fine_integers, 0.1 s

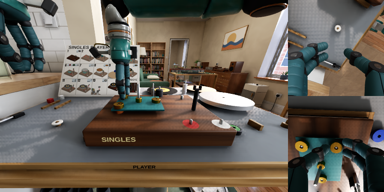R 487 66 89, -1 1 -100, 100 9 -1, 24, tips 0 -21 146, 12 20 147, -12 20 147. L 417 263 175, 0 -1 -100, -91 -42 0, 30, tips 0 24 146, 12 -23 147, -12 -23 147. Base. Head 0 19. Camera 192 0 178, 95 0 -32, 0 -100 0
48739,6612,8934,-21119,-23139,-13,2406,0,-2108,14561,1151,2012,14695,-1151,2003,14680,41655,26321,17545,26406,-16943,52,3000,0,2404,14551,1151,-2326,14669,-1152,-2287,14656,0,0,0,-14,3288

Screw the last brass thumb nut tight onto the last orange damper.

48739,6610,8834,-21329,-22945,-15,1540,0,-1623,14561,1152,1421,14693,-1151,1510,14678,41674,26304,17549,26404,-16943,50,2984,0,2448,14521,1151,-2314,14674,-1151,-2275,14662,0,-3,0,-23,3288
